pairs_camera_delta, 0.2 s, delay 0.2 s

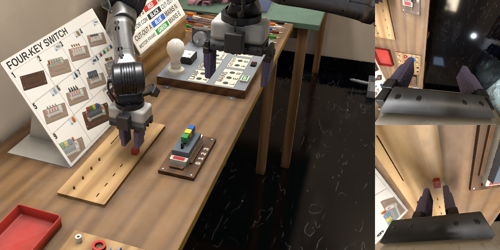R -138 38 1208, 0 85 53, 94 18 -29, 25. L 93 -96 886, 0 85 53, 94 18 -29, 94. Base. Camera 1528, 0 -85 -53

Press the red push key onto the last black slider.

R: position x=+0 y=+13 z=+8 rotation rx=+0.0 ry=+0.0 rz=+0.2 | L: position x=+0 y=+0 z=+0 | base forward=+0 left=+0 turn_left=+0.0
